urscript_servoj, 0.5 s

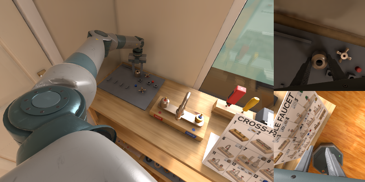R joints 104 58 -95 129 -80 91 -54, 463 -276 307, 0 0 -100, -82 -58 0, 40. L joints 76 53 -103 47 -80 67 -148, 649 638 36, 0 0 -100, 64 -77 0, 49. Torso joints 764. Base. Head 47 48. Camera 109 59 707, 45 49 -75, 73 -68 0
servoj([1.8108, 1.0112, -1.6528, 2.2601, -1.4029, 1.5799, -0.9399]) # right
rq_move(176) # right
servoj([1.3282, 0.9337, -1.7938, 0.8251, -1.3895, 1.1664, -2.5813]) # left
rq_move(158) # left
set_torso([0.764])
set_base([0.000, 0.000, 0.0000])
set_head([0.8250, 0.8402])

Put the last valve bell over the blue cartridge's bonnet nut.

servoj([1.8111, 1.0121, -1.6526, 2.2615, -1.4029, 1.5797, -0.9394]) # right
servoj([1.3852, 0.9725, -1.7991, 0.9008, -1.4172, 1.2038, -2.5393]) # left
rq_move(176) # left
set_base([0.000, 0.000, 0.0001])
